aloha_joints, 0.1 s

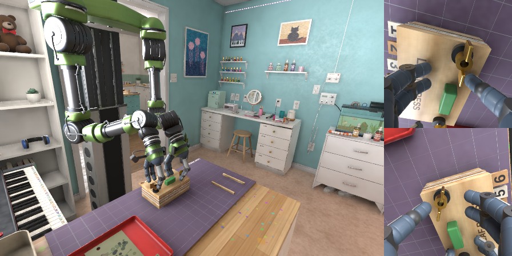R joints -15 -8 119 -21 -76 -148, 460 -162 963, 1 1 -100, -95 32 0, 42, tips 0 -30 145, 12 29 147, -12 29 147. L joints -37 4 102 -19 -71 -139, 473 -53 943, -2 -14 -99, 100 2 -2, 42, tips 0 30 145, 12 -29 146, -12 -29 147. Torso joints 735. Base. Camera 903 -597 1370, -52 80 -30, 83 56 4
[-0.644, 0.075, 1.784, -0.324, -1.242, -2.420, 0.33, 0.000, 0.030, 0.145, 0.012, -0.029, 0.146, -0.012, -0.029, 0.147, -0.255, -0.136, 2.070, -0.369, -1.332, -2.579, 0.33, 0.000, -0.030, 0.145, 0.012, 0.029, 0.147, -0.012, 0.029, 0.147, 0.735, 0.000, 0.000, 0.000]

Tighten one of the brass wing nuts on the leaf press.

[-0.642, 0.073, 1.754, -0.326, -1.215, -2.411, 0.33, 0.000, 0.030, 0.145, 0.012, -0.029, 0.146, -0.012, -0.029, 0.147, -0.254, -0.132, 2.065, -0.369, -1.333, -2.581, 0.33, 0.000, -0.030, 0.146, 0.012, 0.029, 0.147, -0.012, 0.029, 0.147, 0.734, 0.000, 0.000, 0.000]
